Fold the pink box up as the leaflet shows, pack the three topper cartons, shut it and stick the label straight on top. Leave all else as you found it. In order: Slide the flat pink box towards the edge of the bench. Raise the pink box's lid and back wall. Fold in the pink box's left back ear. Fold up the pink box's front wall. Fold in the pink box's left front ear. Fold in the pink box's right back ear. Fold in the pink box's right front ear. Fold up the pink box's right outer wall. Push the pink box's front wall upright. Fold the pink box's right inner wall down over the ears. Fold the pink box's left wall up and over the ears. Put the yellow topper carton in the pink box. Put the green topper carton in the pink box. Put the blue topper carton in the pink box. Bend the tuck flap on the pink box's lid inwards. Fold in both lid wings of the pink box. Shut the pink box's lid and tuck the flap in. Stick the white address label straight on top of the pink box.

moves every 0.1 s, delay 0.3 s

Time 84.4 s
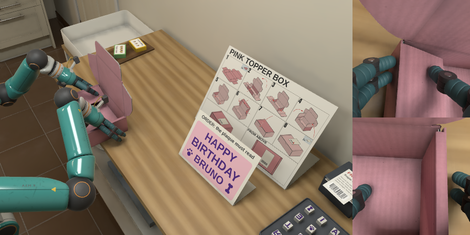C543 R438721465546584527561492421100t500441646i512558647m488558647e427700382 L415711507567573512552466421042t500530645i512473646m488469647e325721516

R499511500 L504515501518500507500t500487496i500512497m500515497
L503514501515500506500t500489497i500513497m500514497
L502513501512500506500t500491498i500515496m500515497
L502511500508501505500t500492498i500516495m500515496
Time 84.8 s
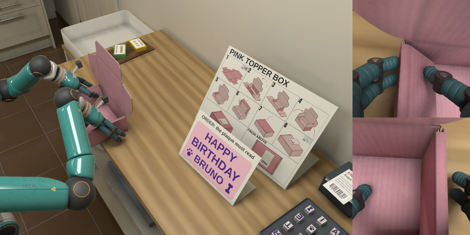C543 R438721465547584526560491421100t500441645i512558647m488558647e427700383 L416715508559574532554494416023t500520643i512480645m488479644e328716518

L501512501505501505500t500491498i500517495
L501512502503501504500t500488496i500515496
L501512503t500487495i500515495
L500512504498500502500t500486495i500516495m500514496
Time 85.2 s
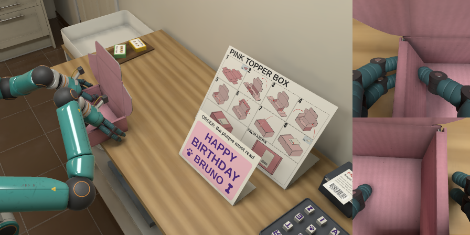C543 R438721465547584526560491421099t500441646i512558647m488558647e427700383 L415717509555571545554511416016t500516642i512482645m488483644e330715518

L499511505495500499500
L499510506491500497500t500485494i500517494m500515495
L498509507489500495500e484509504
L499507506488500494500t500482492i500516493m500516494
